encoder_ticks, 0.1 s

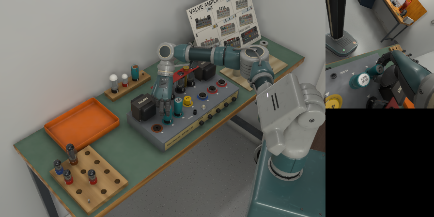R joints 87 72 -96 72 129 -88 -100, 475 -403 125, -2 1 -100, -11 99 1, 31, tips 17 22 125, 24 70 125, 5 67 124, -10 43 56, -22 42 51. Torso joints 672. Base. Camera 151 604 1175, 23 -67 -70, -95 -32 0
3043,2864,960,2862,3514,1042,914,31,17,22,125,24,70,125,5,67,124,-10,43,56,-22,42,51,672,0,0,2048

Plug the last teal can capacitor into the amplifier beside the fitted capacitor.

3061,2869,971,2871,3508,1025,937,36,16,18,125,24,75,125,5,72,124,-10,42,57,-21,41,51,673,0,0,2048
